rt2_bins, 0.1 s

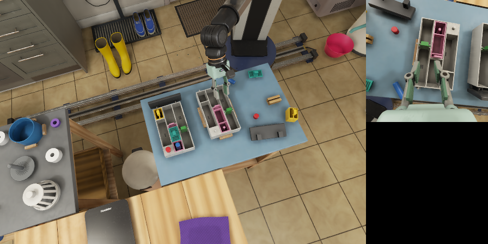R 769 -287 91, 50 19 -85, 49 -86 9, 33. Base. Camera 1183 -360 882, -34 -9 -94, -7 100 -7

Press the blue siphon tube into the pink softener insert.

0 123 133 128 120 138 133 167 128 128 128
